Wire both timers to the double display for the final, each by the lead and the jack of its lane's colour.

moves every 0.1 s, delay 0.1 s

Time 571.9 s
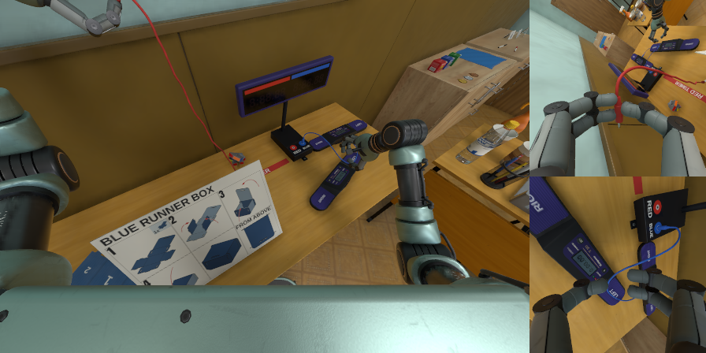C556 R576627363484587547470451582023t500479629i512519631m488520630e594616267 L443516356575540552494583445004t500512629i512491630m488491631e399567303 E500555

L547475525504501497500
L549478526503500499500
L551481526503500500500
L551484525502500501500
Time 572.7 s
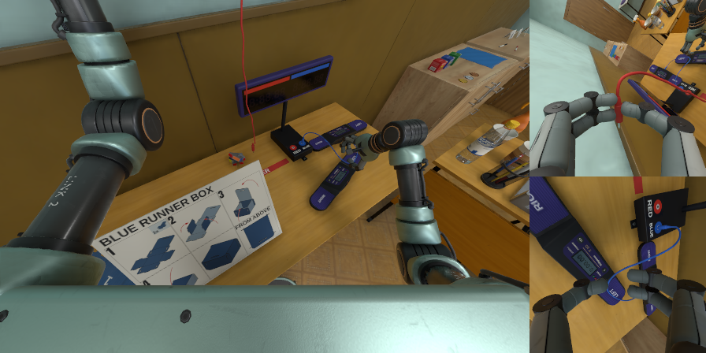C556 R576627362484587547470451582023t500479629i512519631m488520630e594616267 L484501378578535552494587451004t500512629i512491630m488491631e440553316 E500555

L536495517504501496500
L529497515504501495500
L525497512505501495500
L521497510505501495500
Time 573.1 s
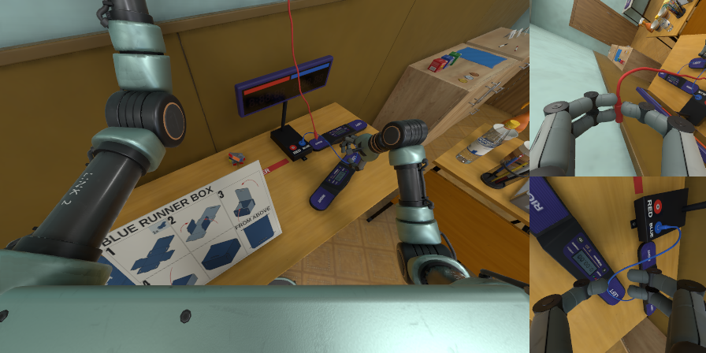C556 R576627362484587547470451582023t500479629i512519631m488520630e594616267 L499499386581528552497590456004t500512629i512491630m488491631e449551315 E500555

L517497508504500494500
L510498504
L503499500501500498500
hold
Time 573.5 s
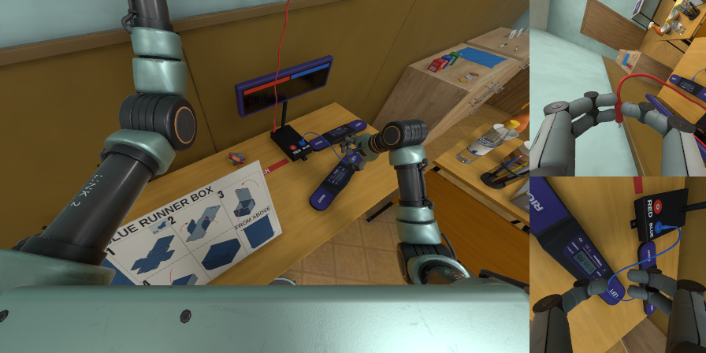C556 R576627362484587547470451582023t500479629i512519631m488520630e594616267 L506499389582521553502592460004t500512629i512491630m488491631e452553315 E500555

hold
hold
hold
L498499498
